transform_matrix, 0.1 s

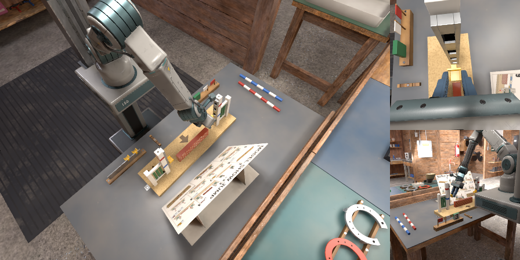R 497 149 895, 0 50 -87, 100 0 0, 25. Base. Camera 813 -242 1686, -36 34 -87, 73 69 -3
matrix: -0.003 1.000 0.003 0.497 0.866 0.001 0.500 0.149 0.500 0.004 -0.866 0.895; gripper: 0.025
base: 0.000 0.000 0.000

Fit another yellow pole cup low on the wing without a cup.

matrix: -0.006 1.000 -0.010 0.497 0.862 0.010 0.507 0.155 0.507 -0.005 -0.862 0.895; gripper: 0.000
